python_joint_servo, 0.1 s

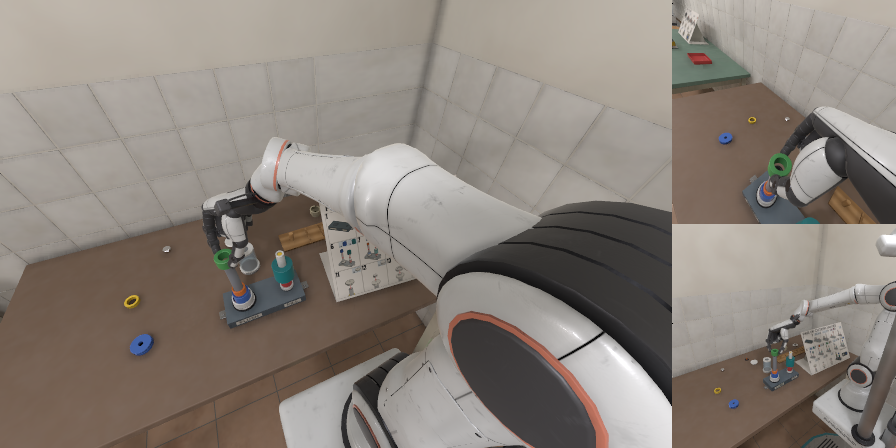R joints -7 -13 127 31 51 -55, 472 206 241, -17 30 -94, 87 49 0, 21, tips 21 38 176, 21 97 177, 9 64 89, -14 61 79, -31 59 72. Torso joints 519. Base. Camera 15 125 737, 64 -28 -71, -40 -92 0
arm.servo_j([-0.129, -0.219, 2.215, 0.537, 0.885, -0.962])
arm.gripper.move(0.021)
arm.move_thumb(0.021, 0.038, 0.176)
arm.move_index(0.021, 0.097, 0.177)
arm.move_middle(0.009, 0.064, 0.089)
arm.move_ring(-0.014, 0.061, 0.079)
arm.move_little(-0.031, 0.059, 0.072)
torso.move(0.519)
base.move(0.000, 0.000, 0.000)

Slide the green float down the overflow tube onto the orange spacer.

arm.servo_j([-0.128, -0.212, 2.224, 0.553, 0.873, -0.976])
arm.gripper.move(0.006)
arm.move_thumb(0.022, 0.047, 0.174)
arm.move_index(0.022, 0.089, 0.176)
arm.move_middle(0.009, 0.063, 0.089)
arm.move_ring(-0.014, 0.062, 0.079)
arm.move_little(-0.030, 0.059, 0.072)
